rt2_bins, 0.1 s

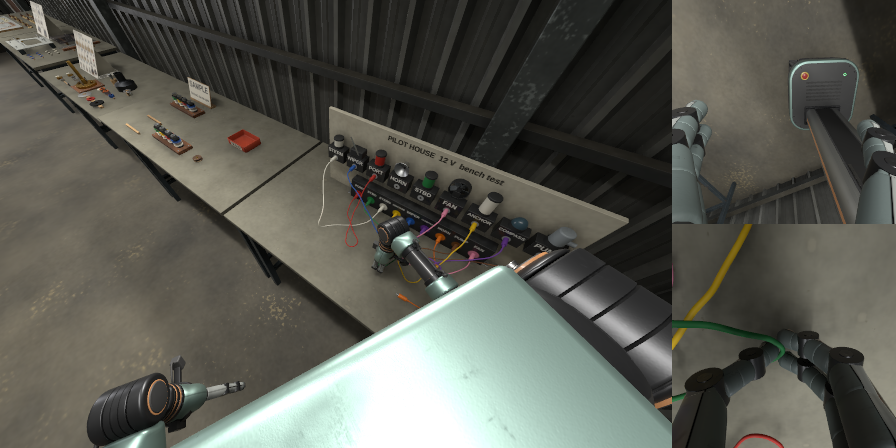R 382 -345 30, 0 0 -100, -49 87 0, 0, tips 0 -13 145, 12 2 146, -12 2 147. L 232 247 131, 0 -1 -100, -9 -100 1, 126, tips 0 75 145, 12 -74 147, -12 -74 147. Base. Head -26 53. Camera 118 -33 798, 54 -26 -80, -44 -90 0

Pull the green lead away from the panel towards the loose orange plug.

0 126 130 126 128 128 128 255 128 128 128 128 129 128 128 129 128 128 128 128 128 128 128 0 128 128 128 128 128 128 128 128 128 128 128 128 128 128
